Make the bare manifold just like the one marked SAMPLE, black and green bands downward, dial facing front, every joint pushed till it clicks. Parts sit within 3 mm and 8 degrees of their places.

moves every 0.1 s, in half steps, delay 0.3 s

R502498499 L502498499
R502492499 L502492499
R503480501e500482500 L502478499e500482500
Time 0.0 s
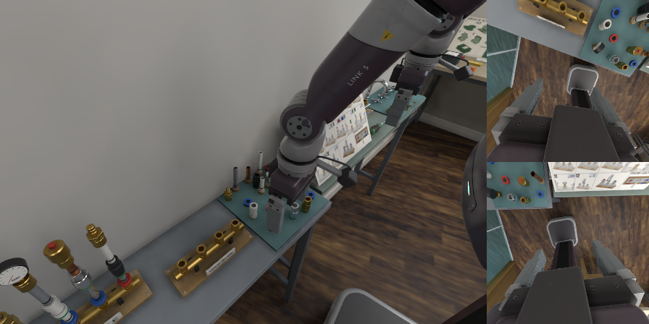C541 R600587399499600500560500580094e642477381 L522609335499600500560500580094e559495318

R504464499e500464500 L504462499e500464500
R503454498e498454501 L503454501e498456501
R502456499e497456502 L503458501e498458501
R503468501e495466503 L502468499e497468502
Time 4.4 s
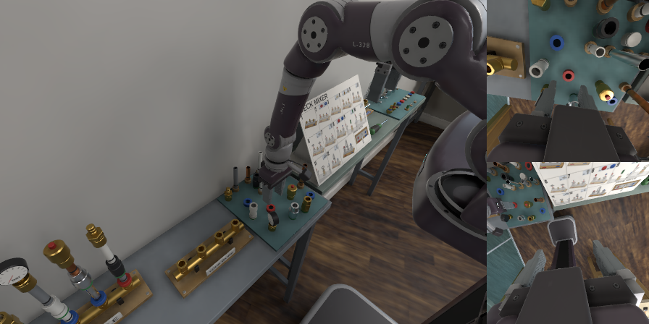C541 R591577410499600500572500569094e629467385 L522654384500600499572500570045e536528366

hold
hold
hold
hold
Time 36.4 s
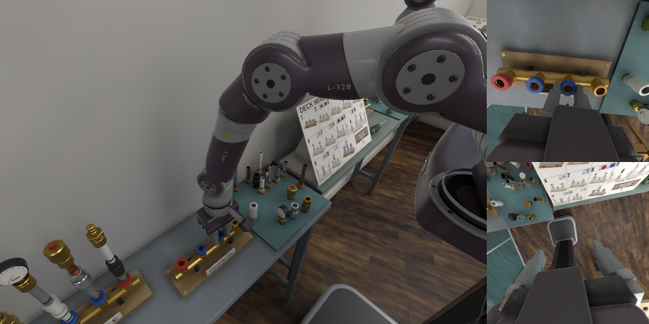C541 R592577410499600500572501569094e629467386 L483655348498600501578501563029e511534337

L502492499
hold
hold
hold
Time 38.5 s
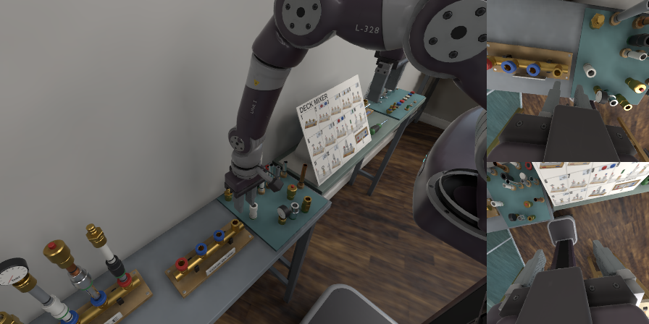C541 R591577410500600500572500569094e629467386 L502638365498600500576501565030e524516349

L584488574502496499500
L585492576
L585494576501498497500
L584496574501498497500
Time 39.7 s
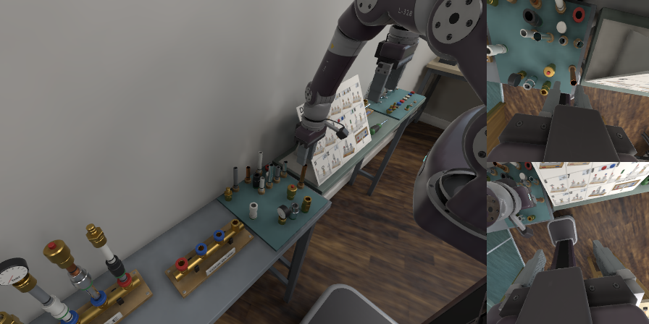C541 R591577410499600500572500569094e629467385 L549635409499600500572501569030e560517376

hold
hold
hold
L501500497
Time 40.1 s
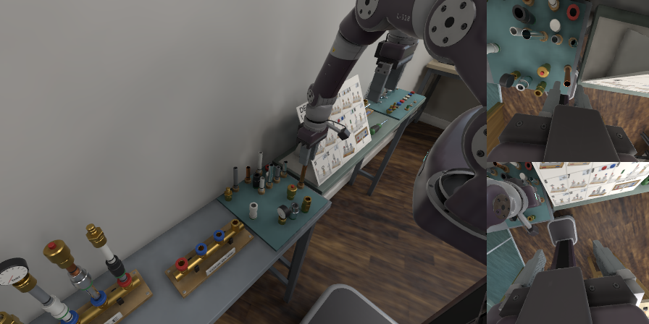C541 R591577410499600500572500569094e629467386 L551637411499600501572500569030e561519377

L499500496
hold
hold
hold
hold
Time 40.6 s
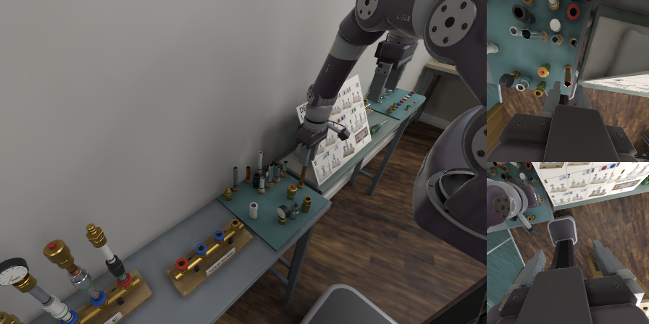C541 R591577410499600500572500569094e629467386 L551637410499600501572500569030e561519377

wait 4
L499514498
L500532500
L500542500
L501542497
L501534497
L501522497
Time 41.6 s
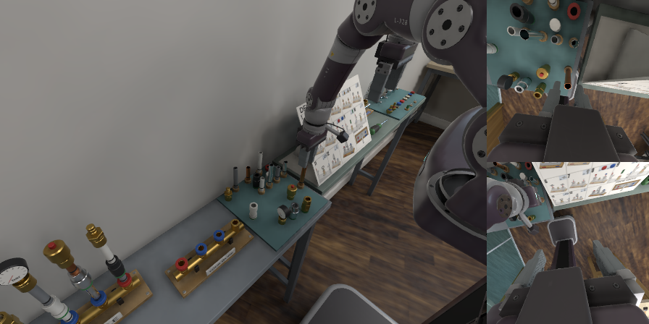C541 R591577410499600500572500569094e629467386 L551641411499600501572500569030e561522378

L501510497
hold
hold
L500498500500500500470
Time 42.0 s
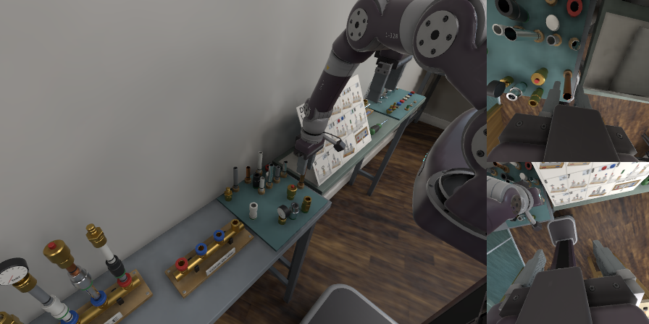C541 R591577410499600500572500569094e629467386 L551648411499600501572500569030e560529379

hold
hold
hold
hold
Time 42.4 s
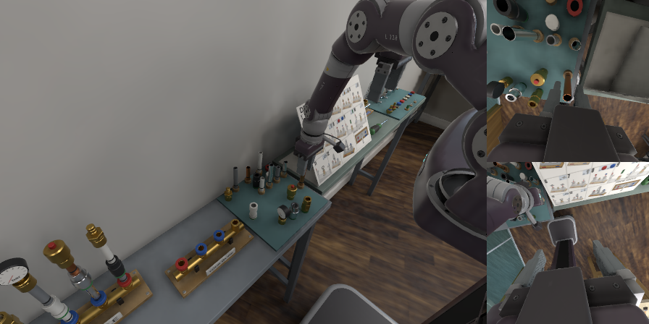C541 R591577410499600500572500569094e629467385 L551648411499600501572500569029e560529379

hold
L501474497
L497448492
L477430477
L454430456
L437440441
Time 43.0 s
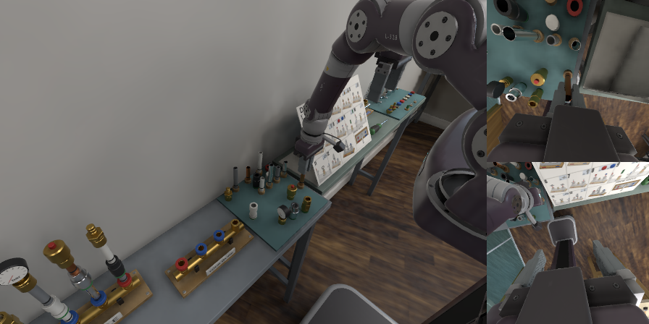C541 R591577410499600500572500569094e629467385 L551647411499600501572500569014e560528379

L429454432
L423462426
L422468424
L422476424
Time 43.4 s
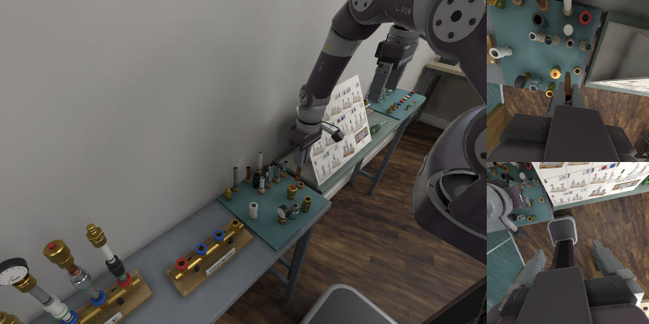C541 R591577410499600500572501569094e629467386 L543633404499600502572499569014e555514373

L420478426
L419482424
L419484424
L419486424
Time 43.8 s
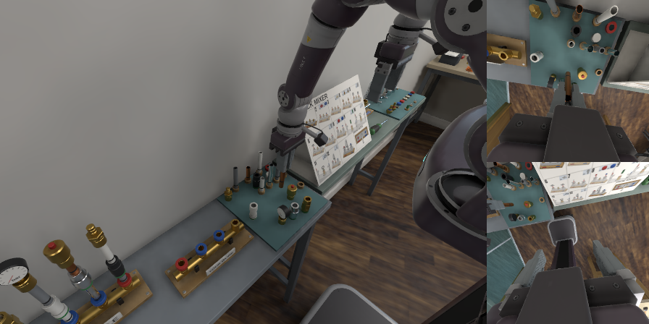C541 R591577410499600500572501569094e629467386 L529627391500600501572499569014e544507363

L419488424
L419490424
L419490424
L419492424
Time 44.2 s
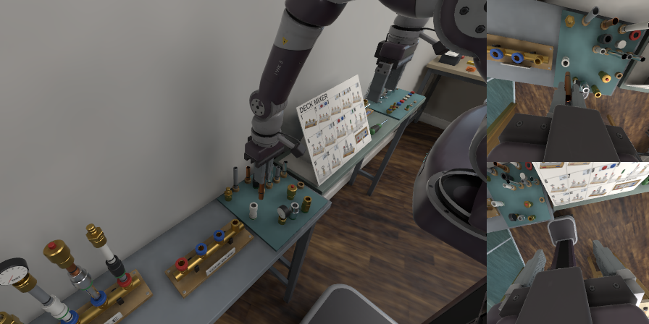C541 R591577410499600500572501569094e629467386 L510624373500600501572499569014e533504351

L422494424
L419496424
L417498425
L419502424
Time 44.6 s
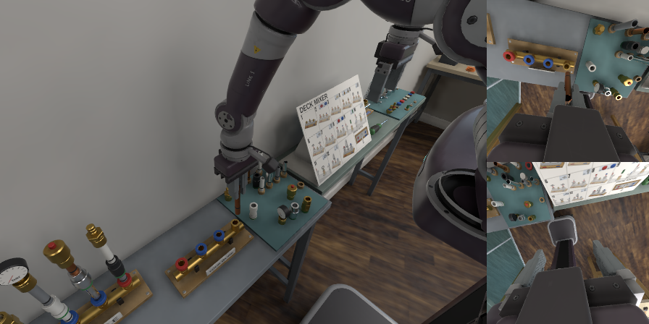C541 R591577410499600500572501569094e629467386 L495622360500600501572499569014e524504340

L420504426
L426508431
L435512437
L453516454
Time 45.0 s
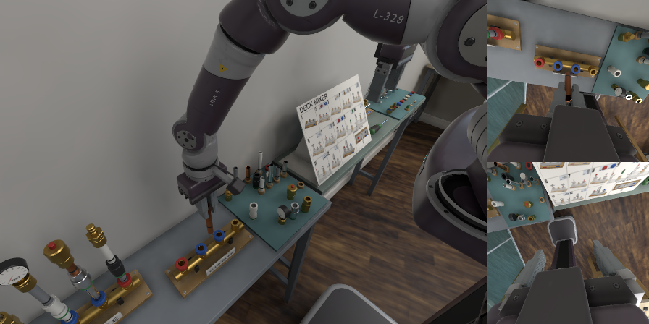C541 R591577410499600500572500569094e629467386 L476622342500600501572500569014e516509329

L472516473
L490510488
hold
hold
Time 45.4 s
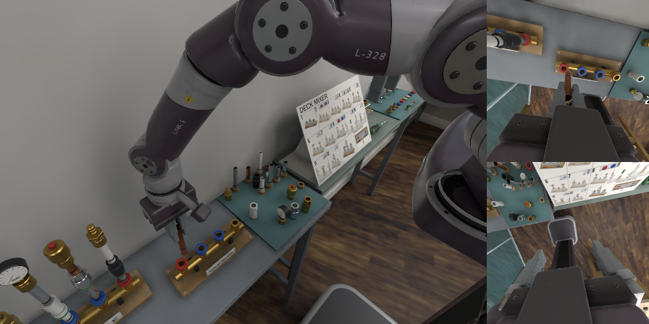C541 R591577410499600500572500569094e630467385 L462625330500600501572500569014e510516321

hold
hold
hold
hold
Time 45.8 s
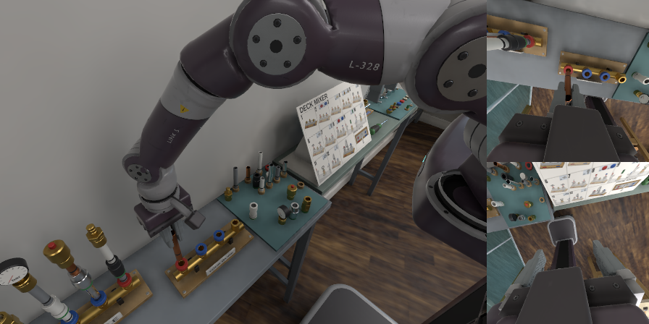C541 R591577410499600500572500569094e629467386 L461626328499600500572501569014e509518320

L504496502
hold
hold
hold
hold
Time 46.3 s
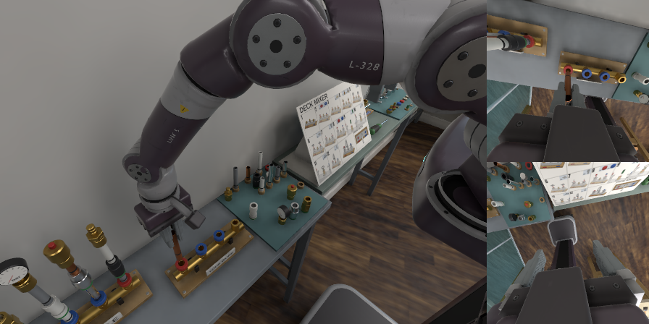C541 R591577410499600500572500569094e629467386 L461626328499600500572501569014e509518320

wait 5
L504510499
L504522499
L503524501
L500518500
L503514501
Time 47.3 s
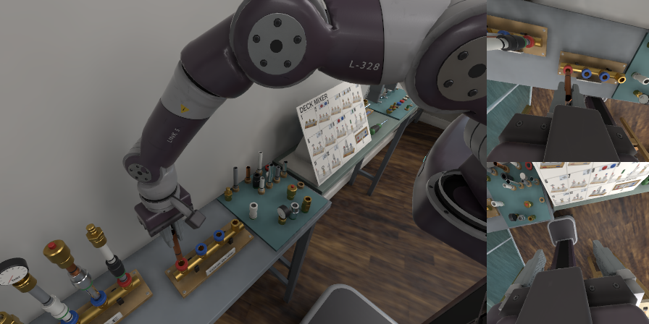C541 R591577410499600500572500569094e629467386 L461627328499600500572501569014e509518320

L504508499
L504506499
L502506499
L502508499
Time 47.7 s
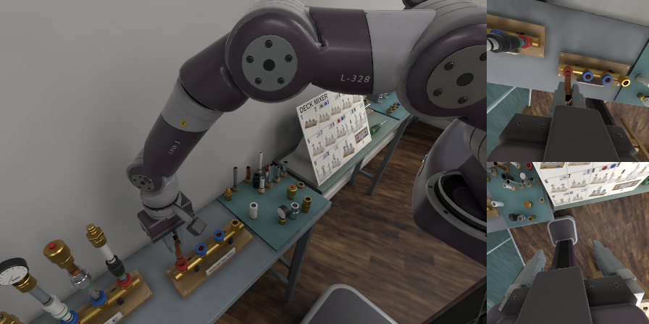C541 R591577410499600500572500569094e629467386 L461631328499600500572500569014e507522321

L503506501
L503502501
hold
hold
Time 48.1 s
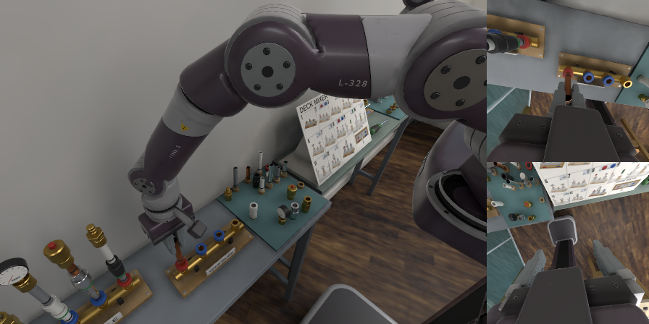C541 R591577410499600500572500569094e629467386 L461633328499600500572501569014e507524321

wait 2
L503510501
L503524501
L503528501
L502524499
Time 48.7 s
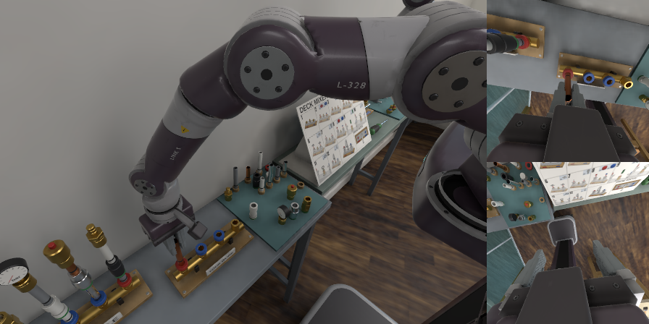C541 R591577410499600500572500569094e629467386 L461634328499600500572501569014e507525321

L504518499
L504516499
hold
hold
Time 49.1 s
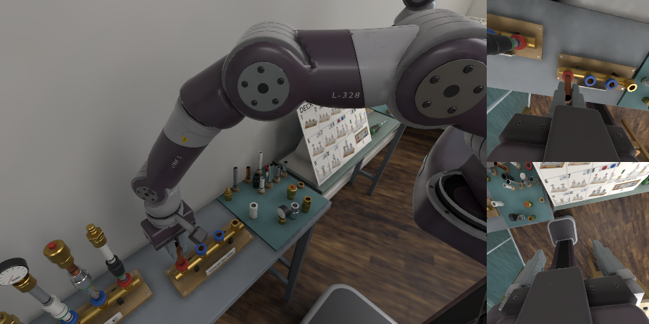C541 R591577410499600500572500569094e629467386 L461638328499600500572500569014e506528321

L503506501
L503498501
L503492501
L503490501
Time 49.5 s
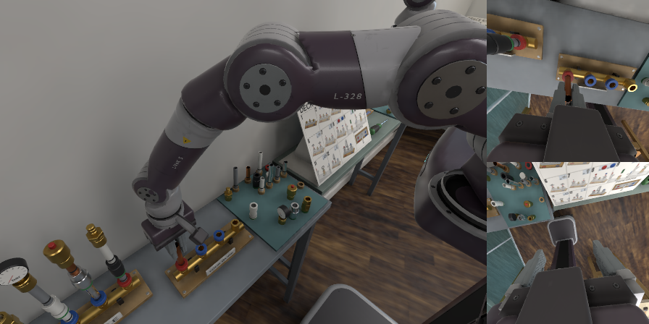C541 R591577410499600500572500569094e629467386 L461639328499600500572501569014e506529321

hold
hold
hold
hold
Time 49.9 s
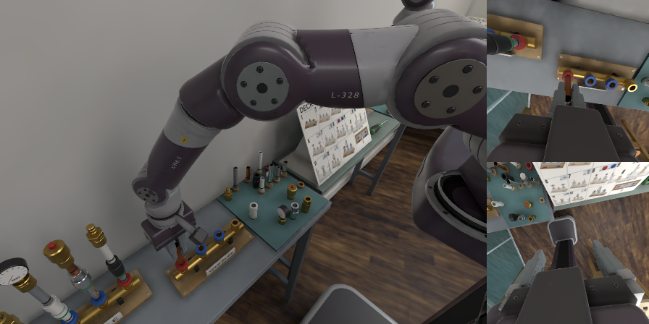C541 R591577410500600500572500569094e629467386 L461639328499600500572501569014e506528321

L503490501500500500513
hold
L504490499
hold
L503486498
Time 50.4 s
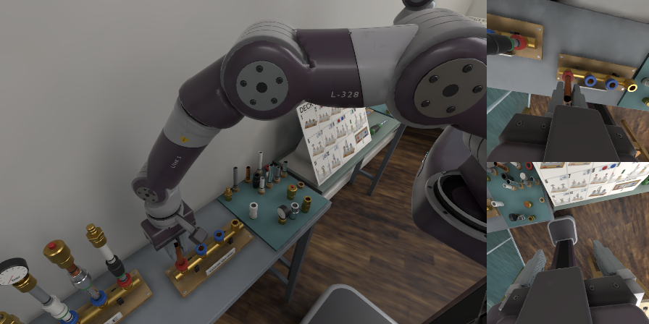C541 R591577410500600500572500569094e630467385 L461638328499600500572501569018e506528321

L502462499
L516446518500504500500
L542450549500510500500
L561466575500516500500
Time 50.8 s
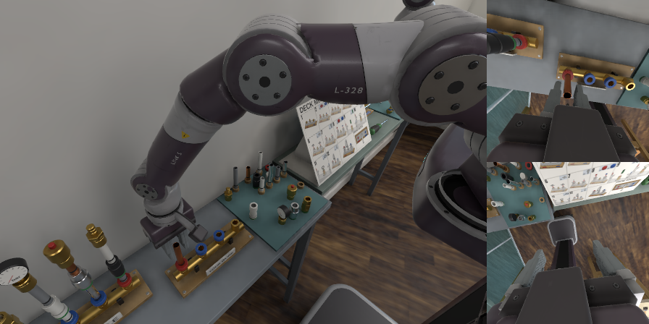C541 R591577410499600500572500569094e629467386 L461636328499600500572501569027e507526321

L570482588500522500500
L571496590499526498503
Re500502500 L571502590499526498500e526486565
L571506590502526499500
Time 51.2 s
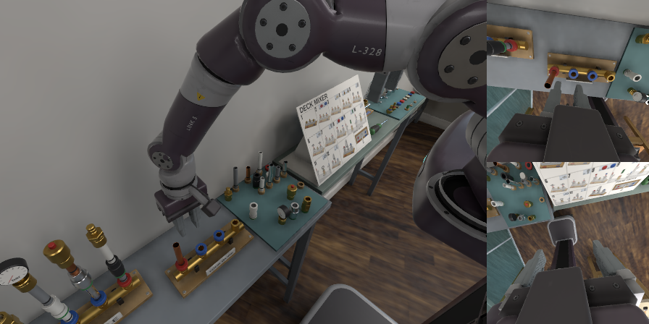C541 R591577410500600500572500569094e629467386 L469627339498600500578501563027e511516326

L574508590502526499500
L574512590502526499500
L572514592502526499500
L571518590502524499500
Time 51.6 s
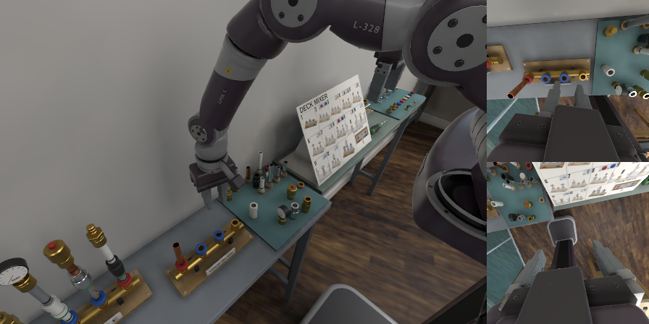C541 R591577410500600500572500569094e630467385 L483628358499600500588501548030e517512339

L569520591500524500500
L570526588500526500500
L569530587502526499500
L565538582502524499500
